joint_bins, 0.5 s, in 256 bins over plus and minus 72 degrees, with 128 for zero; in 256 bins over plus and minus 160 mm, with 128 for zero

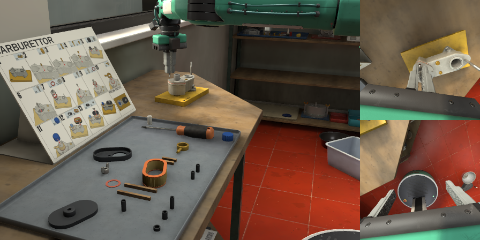R joints 102 37 -85 115 -76 97 -101, 487 -118 259, 0 0 -100, 0 -100 0, 110. L joints 91 19 -96 59 93 -85 18, 755 142 111, 0 0 -100, -37 -93 0, 7. Torso joints 570. Base. Camera -62 1171 404, 56 -75 -34, -80 -60 1

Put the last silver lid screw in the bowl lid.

128 128 128 128 128 128 128 255 126 128 128 128 127 129 128 0 128 128 128 128
